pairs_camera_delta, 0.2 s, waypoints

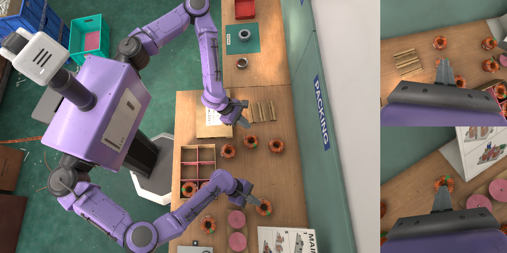R 260 299 1005, 72 51 47, -45 86 -24, 0. L 228 -5 1029, 69 51 52, -46 86 -24, 0. Base. Camera 1165, -16 -34 -92

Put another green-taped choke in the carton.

R: position x=+28 y=+14 z=+2 rotation rx=+0.4 ry=+0.1 rz=-0.1 | L: position x=+0 y=+0 z=+0 | base forward=+0 left=+0 turn_left=+0.0
